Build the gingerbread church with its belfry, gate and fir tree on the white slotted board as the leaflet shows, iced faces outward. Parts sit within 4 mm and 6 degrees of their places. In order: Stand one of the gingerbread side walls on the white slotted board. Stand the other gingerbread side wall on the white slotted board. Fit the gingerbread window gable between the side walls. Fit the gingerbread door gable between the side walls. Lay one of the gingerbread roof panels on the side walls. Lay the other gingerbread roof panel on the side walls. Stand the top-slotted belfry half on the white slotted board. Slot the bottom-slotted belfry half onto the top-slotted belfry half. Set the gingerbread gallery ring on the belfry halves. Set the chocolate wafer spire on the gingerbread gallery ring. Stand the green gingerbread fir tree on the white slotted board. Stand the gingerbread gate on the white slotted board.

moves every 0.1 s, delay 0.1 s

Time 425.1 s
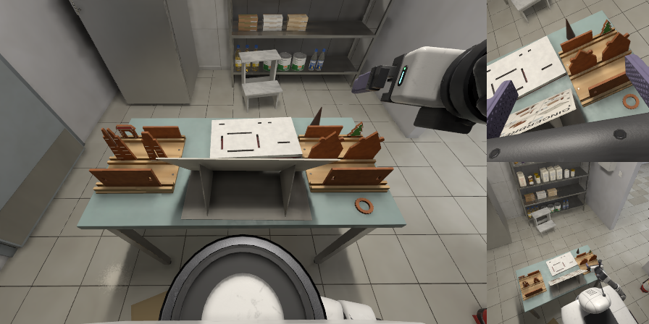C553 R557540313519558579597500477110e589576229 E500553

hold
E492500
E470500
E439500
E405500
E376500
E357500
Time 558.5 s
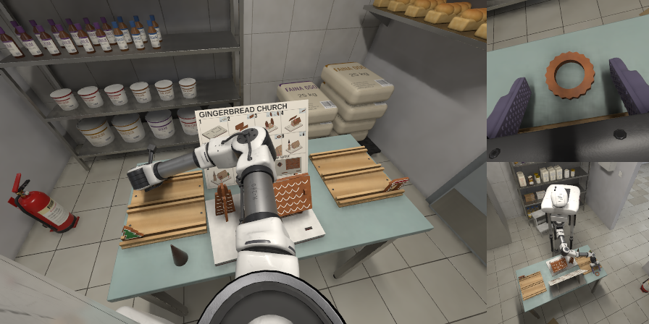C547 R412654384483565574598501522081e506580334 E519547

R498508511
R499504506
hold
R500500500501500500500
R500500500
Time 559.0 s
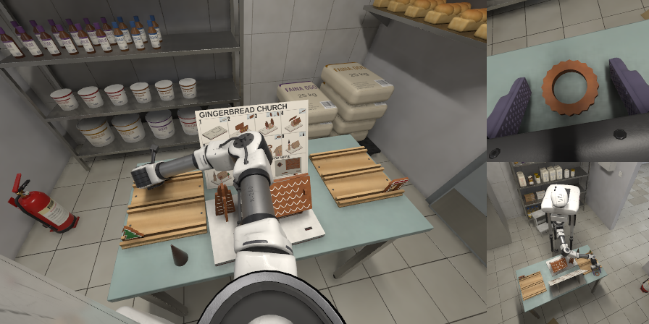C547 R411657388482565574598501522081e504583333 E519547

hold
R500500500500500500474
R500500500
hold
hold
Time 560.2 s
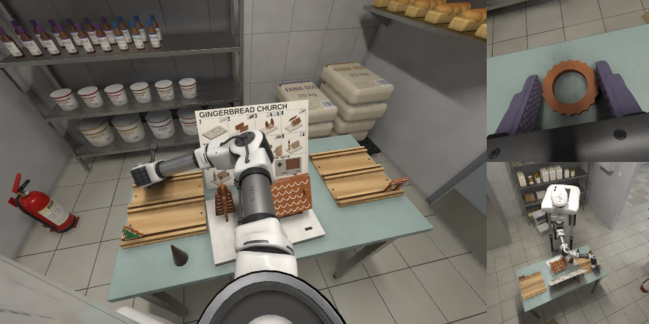C547 R412653388482565574597500524056e505582333 E519547

R510464493495485496500e528462498
R514464491494482495500e533457495
R517463488494482496500e534460492
R521462486494482497500e540458487
R526463482494481497500
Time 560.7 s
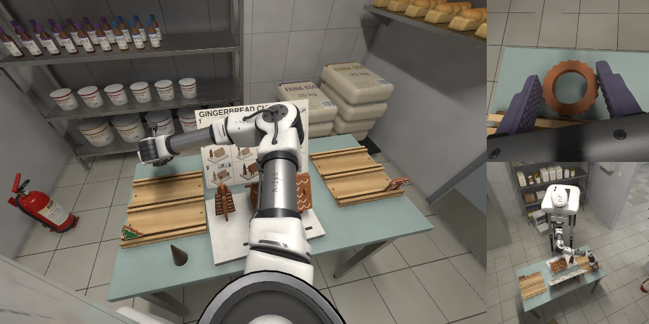C547 R418634383468572561587498549056e519563332 E519547

R530463479494481498500
R533464476494481499500e552480476
R535466473495481500500e556490473
R537469472496481501500
R539472470496482502500
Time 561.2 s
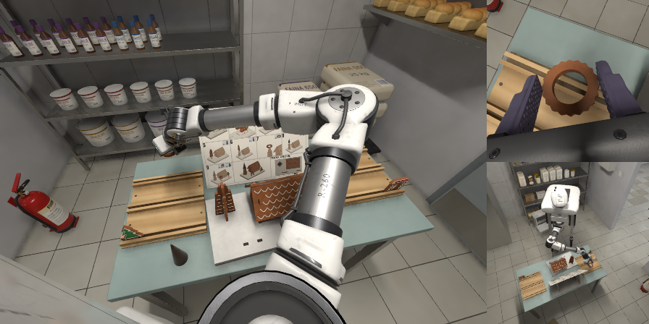C547 R435615371452577541566501575056e544548321 E519547

R540475468497482503500
R541479466498482504500
R541483465499482505500
R541487464500481505500
R541490464500481506500
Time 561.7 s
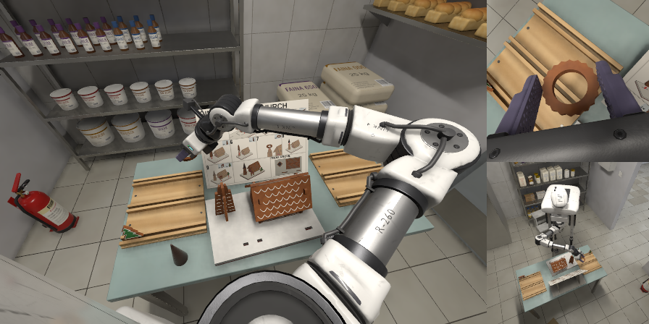C547 R458603352436574520536506593056e575556298 E519547

R539493465501481506500
R536497466502481506500
R532501469503480506500
R528505473504481506500
R522509478504484506500
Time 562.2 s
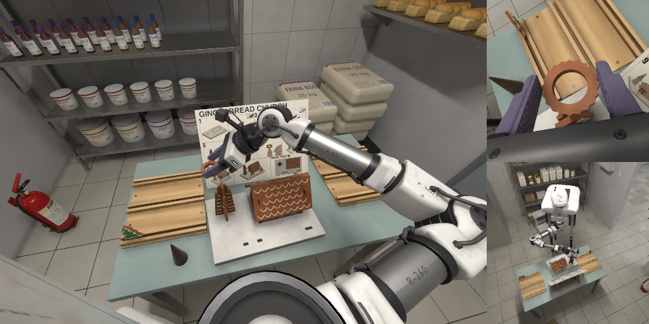C547 R475601337426567502506503600056e588574282 E519547

R516512483503487505500
R509516490501492502500
R504518496
R501513499500499500500
hold
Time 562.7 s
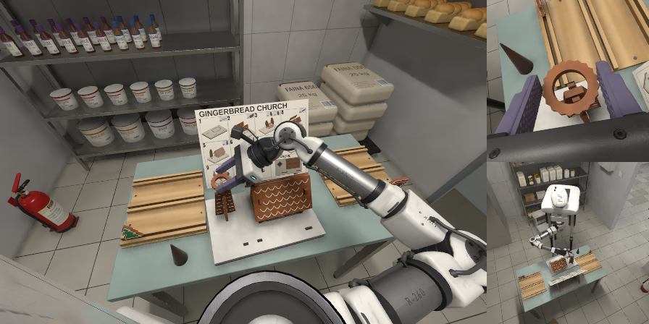C547 R481608331423564493490500600056e590588273 E519547

hold
hold
R500500501499500500500
R501501501498500500500
R501505501
R500509500
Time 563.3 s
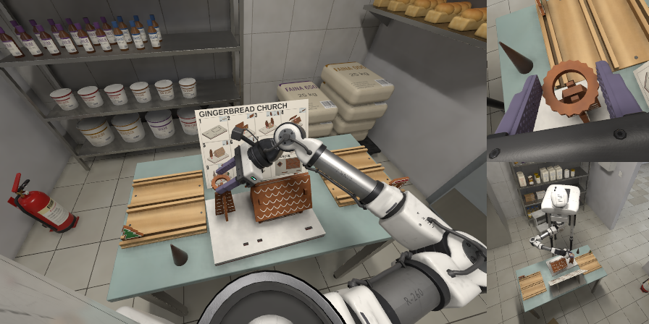C547 R481609332423563492490500599056e590589274 E519547

R500510500
R500509500
R500509500
R500509500
R500509500
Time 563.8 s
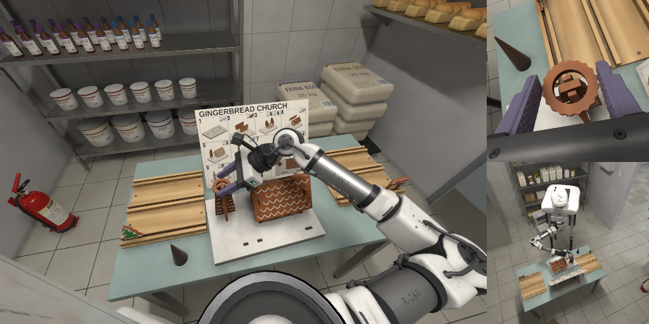C547 R481614332423563492490501599056e589592273 E519547

R500509500
R500510500
R500509500
R500506500
R500502500
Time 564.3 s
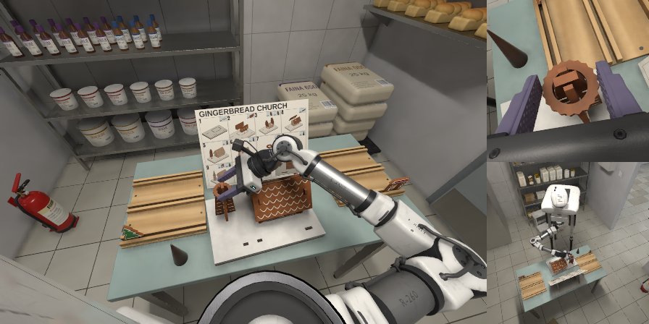C547 R481619332423563492490501600056e589594272 E519547

hold
hold
R500501500499500500516
hold
hold
hold
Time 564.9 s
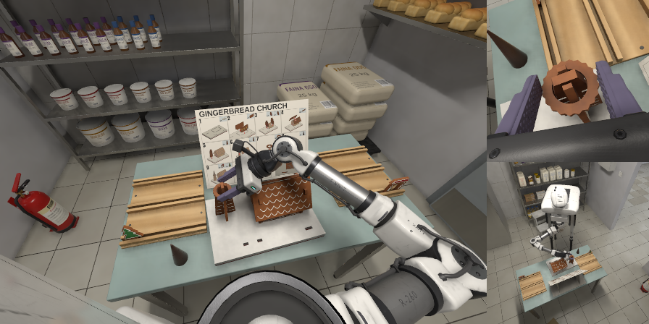C547 R481619332423563492490501600056e589595272 E519547

hold
hold
hold
hold
R510492501500500500488
R518484502501500500500
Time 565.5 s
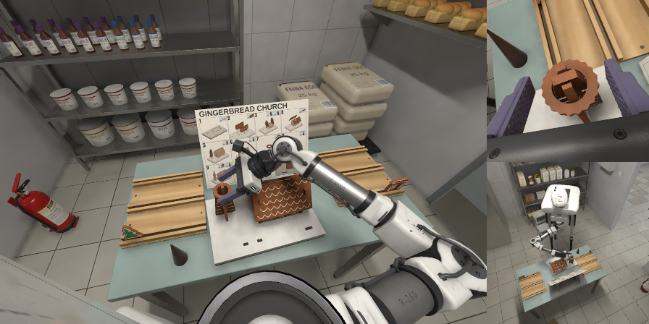C547 R482619332423563491490502599072e589595272 E519547

R521478501502498499500
R517477498502495498500
R506478493504491497500
R493482488506488497500
R479488482506486495500
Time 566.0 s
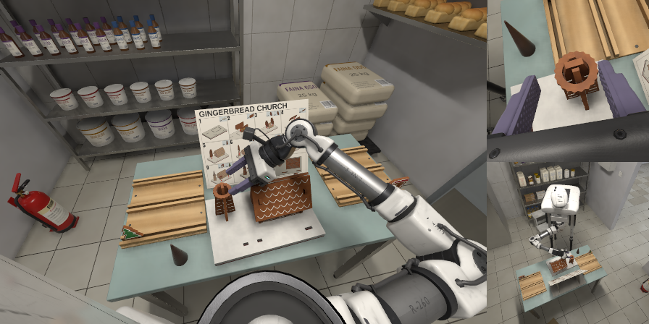C547 R489608330426566488481497598060e591589270 E519547

R468494477506485494500
R462503472505485494500
R461512471503486494500
R464521471501486494500
R467528471500486493500
